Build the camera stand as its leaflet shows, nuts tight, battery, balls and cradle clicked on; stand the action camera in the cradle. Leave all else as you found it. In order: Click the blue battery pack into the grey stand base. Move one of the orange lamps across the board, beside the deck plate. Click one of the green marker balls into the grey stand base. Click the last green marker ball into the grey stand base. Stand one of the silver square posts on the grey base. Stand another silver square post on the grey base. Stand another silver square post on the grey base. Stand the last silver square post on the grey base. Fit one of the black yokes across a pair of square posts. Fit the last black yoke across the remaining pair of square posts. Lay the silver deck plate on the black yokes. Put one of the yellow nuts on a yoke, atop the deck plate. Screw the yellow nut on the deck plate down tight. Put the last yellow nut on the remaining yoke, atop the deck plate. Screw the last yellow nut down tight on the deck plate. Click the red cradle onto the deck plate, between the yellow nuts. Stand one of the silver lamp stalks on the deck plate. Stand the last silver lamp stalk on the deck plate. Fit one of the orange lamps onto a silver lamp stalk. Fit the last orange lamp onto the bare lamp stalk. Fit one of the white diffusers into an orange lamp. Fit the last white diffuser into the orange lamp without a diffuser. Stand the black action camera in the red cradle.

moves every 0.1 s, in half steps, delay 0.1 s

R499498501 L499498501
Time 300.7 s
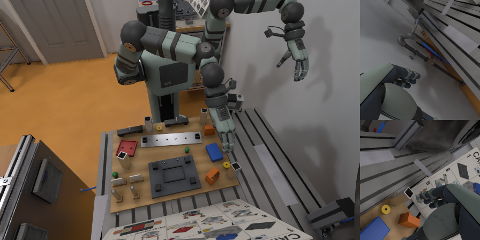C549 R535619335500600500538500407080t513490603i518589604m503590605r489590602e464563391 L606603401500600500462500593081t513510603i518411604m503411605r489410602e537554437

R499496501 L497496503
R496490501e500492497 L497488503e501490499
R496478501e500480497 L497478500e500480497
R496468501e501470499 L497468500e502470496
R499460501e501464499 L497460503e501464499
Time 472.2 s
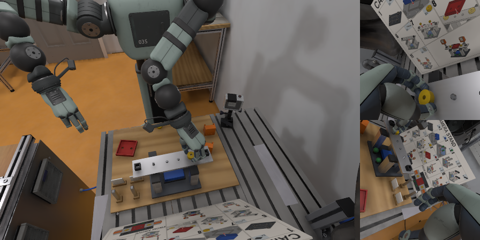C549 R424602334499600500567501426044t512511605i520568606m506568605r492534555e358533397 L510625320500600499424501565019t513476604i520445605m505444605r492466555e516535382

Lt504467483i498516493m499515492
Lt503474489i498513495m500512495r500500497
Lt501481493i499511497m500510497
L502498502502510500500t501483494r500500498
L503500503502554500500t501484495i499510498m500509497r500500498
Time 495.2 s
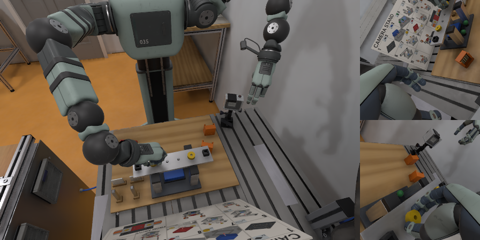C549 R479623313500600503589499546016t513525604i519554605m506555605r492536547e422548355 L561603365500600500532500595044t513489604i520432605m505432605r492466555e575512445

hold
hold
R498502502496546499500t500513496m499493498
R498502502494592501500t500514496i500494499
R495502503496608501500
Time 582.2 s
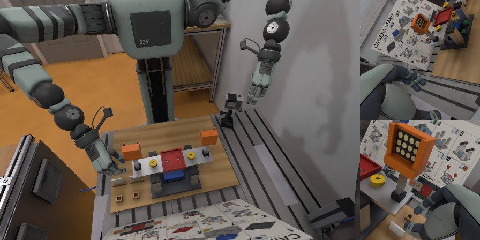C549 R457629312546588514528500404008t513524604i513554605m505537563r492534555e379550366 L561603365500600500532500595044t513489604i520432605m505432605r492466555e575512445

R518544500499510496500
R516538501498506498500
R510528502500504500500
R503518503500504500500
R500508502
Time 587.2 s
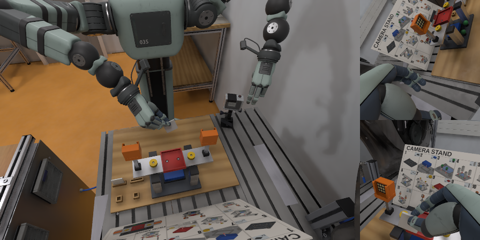C549 R495596333571569514519500402000t513534603i514545605m505538553r492536547e392535364 L561603365500600500532500595044t513489604i520432605m505432605r492466555e575512445

R587428506501502488500e568472490
R581440495501502488500
R566462478502502490500
R546486469501502494500
R526504473
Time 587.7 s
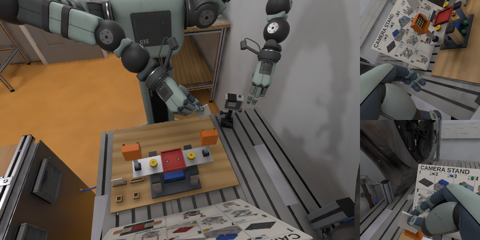C549 R515583329577563514518500402000t513534604i514546605m505538553r492536547e408531362 L562603365500600500532500595044t513489604i520432605m505432605r492466555e575512445

R512510482500500498500
R502510492
R498508500
hold
R498500502
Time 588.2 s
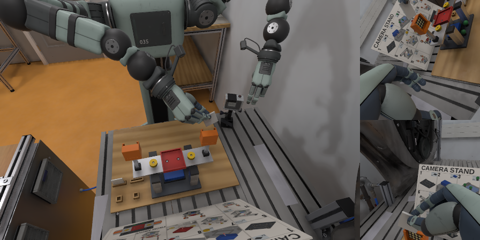C549 R517585326577562514518500402000t513534604i514546605m505538553r492536547e410533360 L561603365500600500532500595044t513489604i520432605m505432605r492466555e575512445

hold
hold
R496500501500506498500
R493504503500516498500
R495506505502520498500
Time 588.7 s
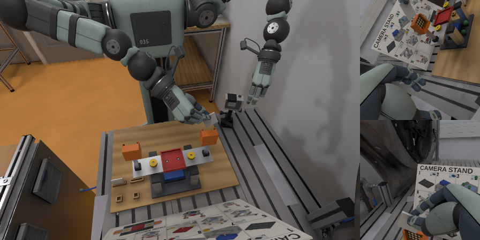C549 R517586326578561510512500401000t513534604i514546605m505538553r492536547e411533360 L561603365500600500532500595044t513489604i520432605m505432605r492466555e575512445

R495504503502522500500
R496506501500518500500
R495508503500510500500
R496508501
R496506499
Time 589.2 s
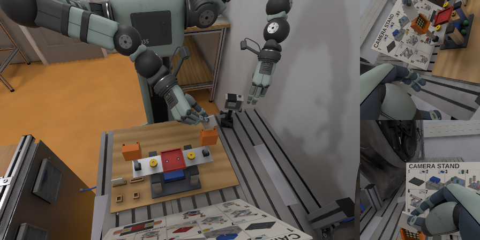C549 R516588326579561500500501400000t513534604i514546605m505538553r492536547e415532361 L561603365500600500532500595044t513489604i520432605m505432605r492466555e575512445

R498504498
R499500496
R497498495
R493498496
R488500499
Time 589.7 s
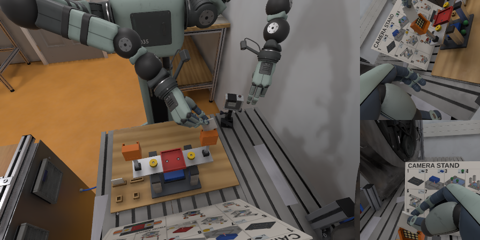C549 R516589325579561500500501400000t513534604i514546605m505538553r492536547e415533360 L561603365500600500532500595044t513489604i520432605m505432605r492466555e575512445

R485498501
R491496502499502506500
R503496505499508516500
R511496504497512524500
R513498505496510528500
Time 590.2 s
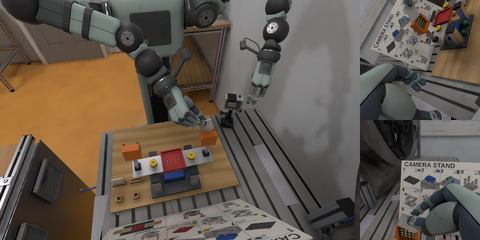C549 R515589325572569496495500400000t513534604i514546605m505538553r492536547e420528362 L561603365500600500532500595044t513489604i520432605m505432605r492466555e575512445

R511498504498506526500
R507496504499504524500
R503498503497500522500e541494511
R505502503498494520500
R505508503499492516500
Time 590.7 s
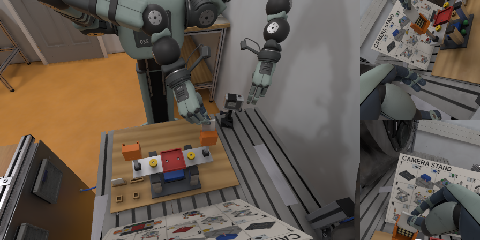C549 R518589325555583494494496400000t513534604i514546605m505538553r492536547e432524366 L561603365500600500532500595044t513489604i520432605m505432605r492466555e575512445

R503508503498492510500
R501508504499492506500
R499510504500492502500
R498510502500492500500
R496508499502492500500
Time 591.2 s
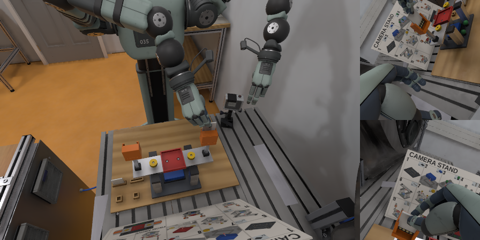C549 R519593325550586498503496400000t513534604i514546605m505538553r492536547e433525366 L561603365500600500532500595044t513489604i520432605m505432605r492466555e575512445

R496508501502492500500
R496508501500490498500
R498510502500492498500
R498510502500492500500
R498508502
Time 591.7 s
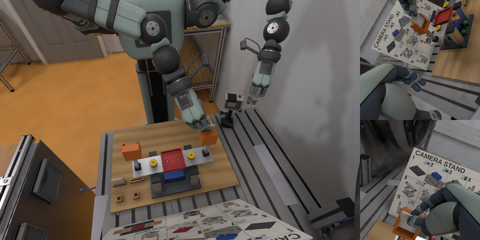C549 R519595325550586502510496401000t513534604i514546605m505538553r492536547e430527364 L561603365500600500532500595044t513489604i520432605m505432605r492466555e575512445

R498502502500498500500
hold
hold
hold
hold
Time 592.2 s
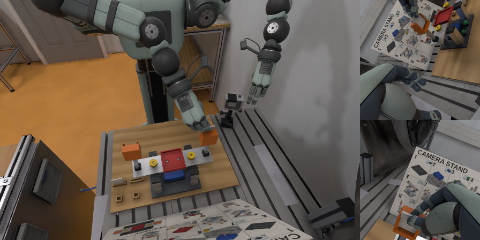C549 R519596325550586502511496401000t513534604i514546605m505538553r492536547e430528364 L561603365500600500532500595044t513489604i520432605m505432605r492466555e575512445

R496498501
hold
hold
hold
Rt502505498i501495498
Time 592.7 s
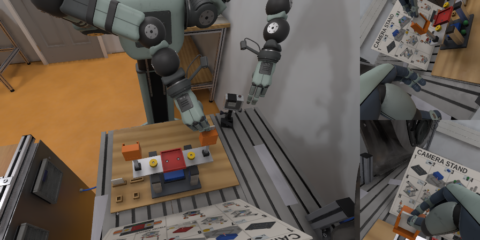C549 R518596325550586502511496401000t513534604i514546605m505538553r492536547e430528364 L561603365500600500532500595044t513489604i520432605m505432605r492466555e575512445

Rt500501500i500499500
Rt500499500i500501500
hold
Rt500499500i500501500
hold
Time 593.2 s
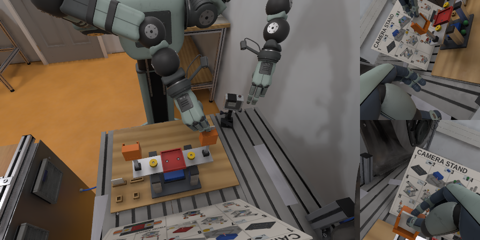C549 R518596325550586502511496401000t513533604i514547605m505538553r492536547e430528364 L561603365500600500532500595044t513489604i520432605m505432605r492466555e575512445

R490490500t500498500i499502500
R476474497500500502500t500496500i499504500
R449466491500498508500t500496500m500500501r500500501
R414474483499496514500t500496500m500498503r500499504
R389484476498496520500t500497500m500499503r500498505
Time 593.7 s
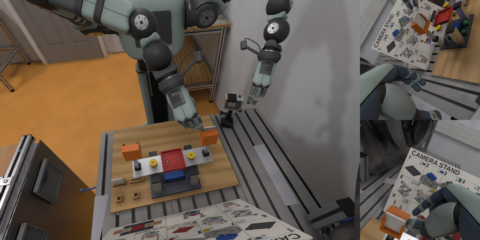C549 R504590322543590502513497401003t513528604i513551605m505537555r492535549e421523366 L561603365500600500532500595044t513489604i520432605m505432605r492466555e575512445

R379492472499496524500t500496500i500503500m500499506r500498506
R379496472498494528500i499503500m500501504r500499505e436490513
R381498472498494530500m500500503
R383498475498494530500m500500502r500500502
R383500475496496530500t500499500m500500502
